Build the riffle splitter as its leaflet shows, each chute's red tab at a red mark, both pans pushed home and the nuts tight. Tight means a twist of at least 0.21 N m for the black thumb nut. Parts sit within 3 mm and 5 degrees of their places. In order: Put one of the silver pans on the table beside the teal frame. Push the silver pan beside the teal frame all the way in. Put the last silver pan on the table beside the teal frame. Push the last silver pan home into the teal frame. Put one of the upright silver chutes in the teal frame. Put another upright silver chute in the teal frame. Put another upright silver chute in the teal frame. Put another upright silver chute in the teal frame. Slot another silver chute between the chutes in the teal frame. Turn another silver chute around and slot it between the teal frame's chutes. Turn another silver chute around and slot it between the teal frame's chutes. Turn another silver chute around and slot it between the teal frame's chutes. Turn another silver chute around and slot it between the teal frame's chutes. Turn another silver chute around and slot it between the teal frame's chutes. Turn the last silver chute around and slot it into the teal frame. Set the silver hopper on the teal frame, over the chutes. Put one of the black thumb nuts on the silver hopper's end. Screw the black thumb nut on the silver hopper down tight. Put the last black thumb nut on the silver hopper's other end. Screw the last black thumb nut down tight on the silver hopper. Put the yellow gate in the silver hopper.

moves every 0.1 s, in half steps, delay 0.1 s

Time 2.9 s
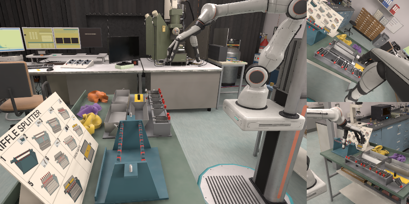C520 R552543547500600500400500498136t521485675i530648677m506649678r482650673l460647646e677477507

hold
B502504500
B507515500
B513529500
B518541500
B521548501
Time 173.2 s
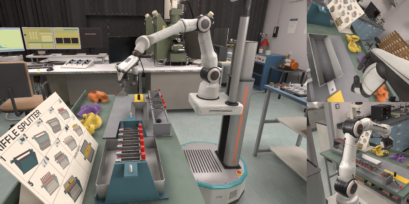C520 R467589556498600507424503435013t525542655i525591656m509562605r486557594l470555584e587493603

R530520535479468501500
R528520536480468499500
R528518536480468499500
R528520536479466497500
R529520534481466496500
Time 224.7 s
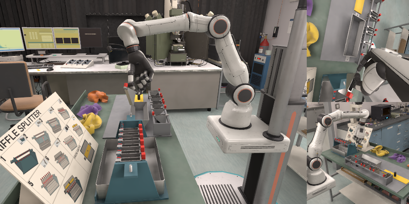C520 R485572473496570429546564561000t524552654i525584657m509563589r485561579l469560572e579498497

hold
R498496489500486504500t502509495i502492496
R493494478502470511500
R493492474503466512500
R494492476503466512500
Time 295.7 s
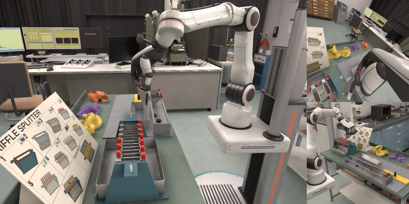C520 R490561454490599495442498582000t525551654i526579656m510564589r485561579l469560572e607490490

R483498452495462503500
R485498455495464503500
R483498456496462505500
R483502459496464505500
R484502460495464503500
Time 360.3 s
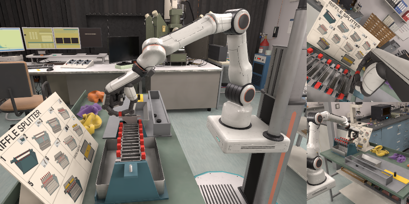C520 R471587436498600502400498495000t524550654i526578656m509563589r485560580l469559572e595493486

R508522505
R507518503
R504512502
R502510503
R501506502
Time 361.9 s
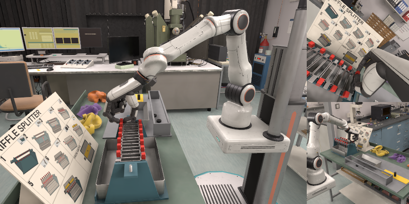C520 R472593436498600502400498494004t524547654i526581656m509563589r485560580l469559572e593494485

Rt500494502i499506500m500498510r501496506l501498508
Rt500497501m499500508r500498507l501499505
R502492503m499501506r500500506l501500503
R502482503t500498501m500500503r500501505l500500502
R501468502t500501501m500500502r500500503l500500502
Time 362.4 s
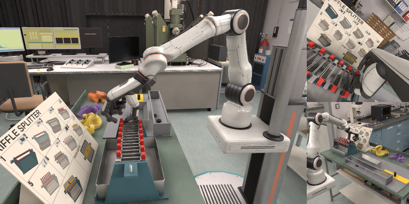C520 R472593436498600502400498494015t524539654i525591657m509561603r486557590l469556581e594493485

R503460501t500504500r500500503l500500502
R503460501l501500502
R501466502r500500501
R501478502t500501500l501499501
R501488502
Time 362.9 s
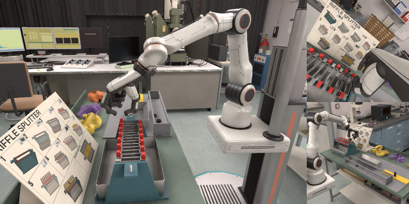C520 R472584436498600502400498494012t524542655i524591657m509561605r486557594l470556584e596493486

hold
hold
hold
Rt500499501i500501503m500501502
Rt500491511i498513514m499500515r500500504l500500502
Rt500473521i499533521m498519548r499501534l502497520
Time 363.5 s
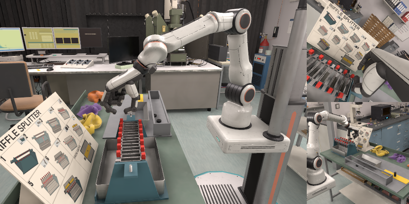C520 R472583436498600502400498494014t524542656i524593660m509561607r486557594l470555584e596493486

Rt500458519i504547515m497561566r495537570l499513554
Rt498455507i503534505m498580550r495579568l492558564
Rt497471499i505519498m499564519r498578536l487585537
Ri504507498m500526500r501551505l492569504
Rt499496499m500509499r501522498l499529493
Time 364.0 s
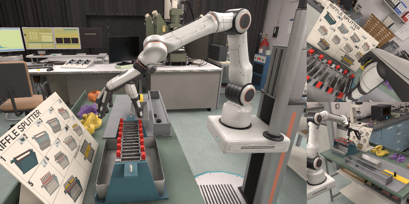C520 R472583436498600502400498494136t522487676i528646678m505644679r482635675l460626654e596493486

Rl501510495
R502492503t500508501i500497500m500494500r500495499l501497502
R503478508t500512501i500492500m500488500r500489500l500497502
R504472524t500507501i500493499m500488500r500489500
R507490555499500498500t500505500i500495498m500495500r500495500
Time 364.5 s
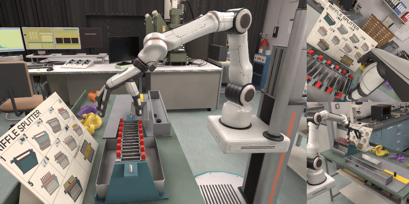C520 R472580437498600502400498494121t521495677i530637680m506639678r482640673l461639650e597492487

R512514585t500504500i500505499m500499500r500497500l500497501
R515524600499500498500t500500499i500501500m500499500r500499500l500499500
R515526604501500497500t500501500i500498500r500499500l500499501
R515528607500502496500t500506501i500493500m500498500r500499500
R516528609t500502500i500498500m500499500
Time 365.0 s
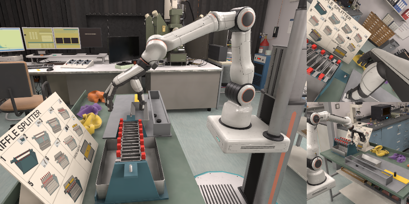C520 R475585461500600501400500494115t522498677i530635678m506635678r482636673l461637651e603490493

R515526604501500497500t500499500
R515526604502500496500
R515528604
R516528606501500497500
R516528606501500497500
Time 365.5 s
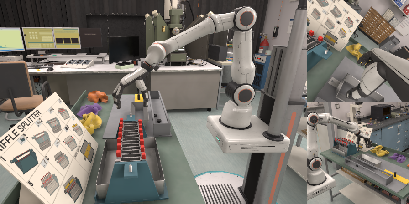C520 R479593489502600500400502494114t521499677i530634678m506634678r482635673l461636651e607490497

R514528603502500496500
R513526594
R511524576
R508526545502502499500
R506524520
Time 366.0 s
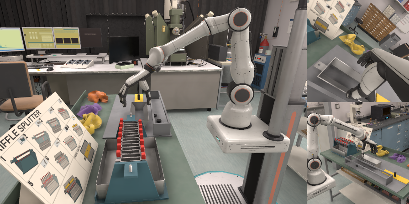C520 R483600514504600500400504494114t521498677i530634678m506634678r482635673l461636651e604490500

R503514505502500499500
R503502501
hold
hold
hold
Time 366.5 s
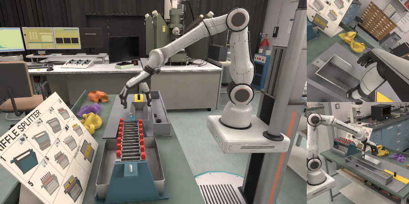C520 R483603515505600501400505494114t521499677i530634678m506634678r482635673l461636651e603490501

hold
R501500497
hold
hold
hold
R503514501
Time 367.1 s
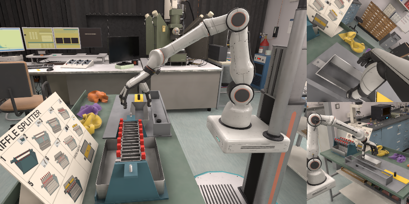C520 R483603515505600501400505494114t521499677i530634678m506634678r482635673l461636651e603490501

R502528499
R502532499501500502500
R500524500
R500520500
R498518501
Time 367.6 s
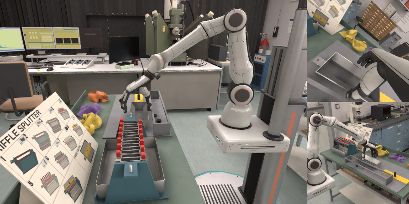C520 R483609514505600501400505494115t521497677i530634678m506634678r482635673l461636651e600491502

R500526500t500502500
R503532501t500502500i500497500m500497500r500498500l500502499
R506532498i500495500m500495500r500495500l500501500
Ri500495500m500495500l500501500
R507526496i500495500m500495500r500495500
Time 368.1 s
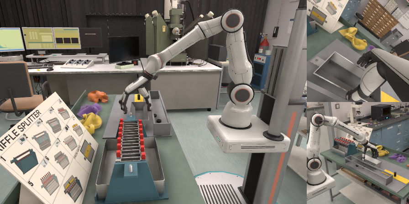C520 R482611515509600500400509497114t521494675i530630678m506630678r482631673l461638651e597492502

Ri500495500m500495500r500495500l500497501
Ri500495500m500495500r500495500l500495502
Ri500495500m500495500r500495500l500495502
Ri500495500m500495500r500495500l500494502
Ri500495500m500495500r500495500l499494501
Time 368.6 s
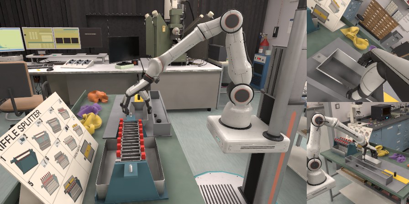C520 R483614515506600501400506494104t521497676i530622678m506622678r483624673l461629654e596492502

Ri500495500m500495500r500495500l499497500
Ri500495500m500495500r500495500
Ri500495500m500495500r500495500l499504498
Ri500495500m500495500r500495500l499505498
Ri500495500m500495500r500495500l499505498
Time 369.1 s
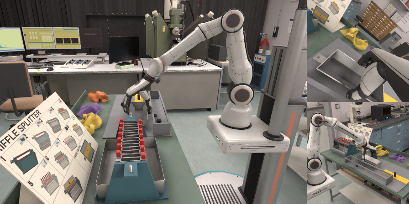C520 R483614515504600501400504494096t521497676i529613678m506614678r483615673l462619657e597492502

Ri500495500m500495500r500495500l499510497
Ri500495500m500495500r500495500
Rt500504501i501500500m499500500r499500500
Rt500515502i500496500m500499500r500499500
Rt501527502i500491499m500496499r500498499l499503499
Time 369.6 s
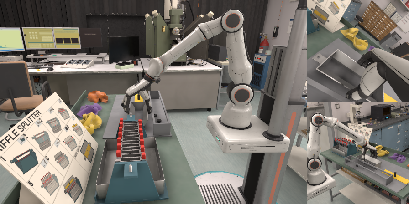C520 R483614514504600501400504494092t521496676i530610678m505610678r482611673l462625656e597492502

Rt501533501i499486498m501493498r500496499
R500500500
Rt501530500i500485497m500492498
Ri500485498
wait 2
R500480500
R500458500
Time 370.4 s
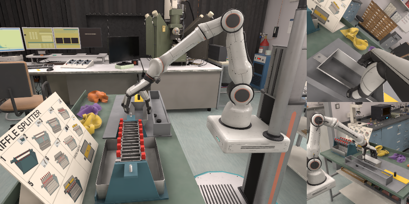C520 R483614514505600501400505494088t522501677i530610678m505609678r482612672l462624656e597492502

R500428500
R503406501
R503392501
R501388497
R499390484501498497500t499528500r501495500
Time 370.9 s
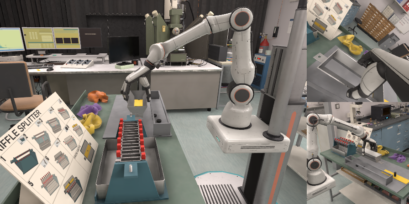C520 R482592514504600501400504494087t522501677i530610678m505610678r482612672l462624656e606490500

R502394466
R503416438
R501436413500498500500
R501462399
R501476392499498498500
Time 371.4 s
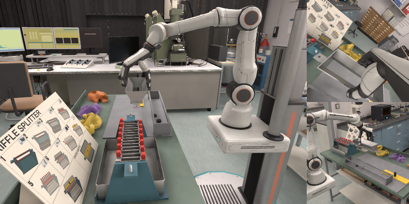C520 R482570499504600502400505493087t522501676i530610678m505610678r483612673l462624656e614489498

R503488391
R503494391
R503498391497498499500
R503496391
R502498394498498501500
